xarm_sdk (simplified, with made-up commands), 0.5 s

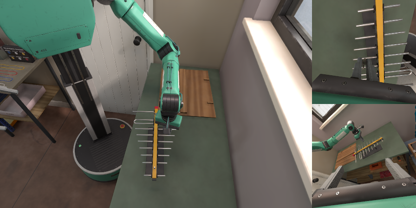R 364 -235 471, 33 82 -47, 74 -53 -41, 110. L 553 273 184, 0 0 -100, -76 -64 0, 12. Base. Camera 911 -9 908, -56 34 -76, 51 86 1
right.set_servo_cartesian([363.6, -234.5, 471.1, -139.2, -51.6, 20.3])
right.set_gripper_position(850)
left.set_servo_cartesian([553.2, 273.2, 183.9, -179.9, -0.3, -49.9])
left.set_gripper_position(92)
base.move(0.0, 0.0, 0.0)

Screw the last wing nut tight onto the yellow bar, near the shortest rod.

right.set_servo_cartesian([363.5, -235.2, 470.9, -139.2, -51.7, 20.3])
left.set_servo_cartesian([628.9, 178.1, 183.7, -179.5, -0.2, -52.3])
left.set_gripper_position(2)
